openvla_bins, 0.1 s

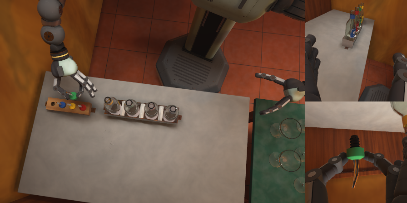R -307 -26 916, 13 87 48, 99 -16 3, 23, tips 0 -22 144, 23 82 144, 0 19 146, -23 77 145. L 433 -30 940, -97 12 20, -10 -99 11, 126, tips 0 76 145, 23 -74 147, 0 -74 147, -23 -74 147. Base. Camera 1169, 0 -20 -98

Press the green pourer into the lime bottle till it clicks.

146 129 125 128 127 128 16 128 128 128 128 128 128 128 128 128 128 128 128 128 128 128 128 128 128 255 128 128 128 128 128 128 128 128 128 128 128 128 128 128 128
